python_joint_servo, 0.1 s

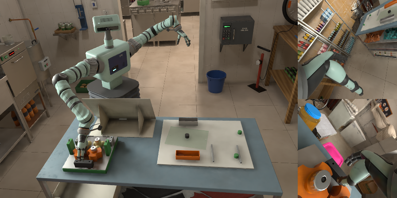R joints 78 93 -105 79 -135 59 -116, 450 -671 101, -8 -15 -98, 54 -84 8, 45, tips 13 11 104, 20 68 105, 5 68 105. L joints -30 92 62 111 123 -95 46, 360 471 330, 0 0 -100, -100 0 0, 81, tips 13 10 103, 18 -89 104, 3 -89 105. Torso joints 299. Base. Camera 1364 -1130 1003, -57 63 -53, 78 62 -9
right.servo_j([1.367, 1.631, -1.827, 1.384, -2.357, 1.024, -2.023])
right.gripper.move(0.045)
right.move_thumb(0.013, 0.011, 0.104)
right.move_index(0.020, 0.068, 0.105)
right.move_middle(0.005, 0.068, 0.105)
left.servo_j([-0.524, 1.609, 1.078, 1.938, 2.154, -1.662, 0.801])
left.gripper.move(0.081)
left.move_thumb(0.013, 0.010, 0.103)
left.move_index(0.018, -0.089, 0.104)
left.move_middle(0.003, -0.089, 0.105)
torso.move(0.299)
base.move(0.000, 0.000, 0.000)

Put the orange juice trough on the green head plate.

right.servo_j([1.436, 1.691, -1.799, 1.448, -2.328, 1.111, -2.092])
right.gripper.move(0.056)
right.move_thumb(0.013, 0.005, 0.104)
right.move_index(0.020, 0.074, 0.105)
right.move_middle(0.005, 0.074, 0.105)
left.servo_j([-0.523, 1.610, 1.077, 1.937, 2.154, -1.661, 0.800])
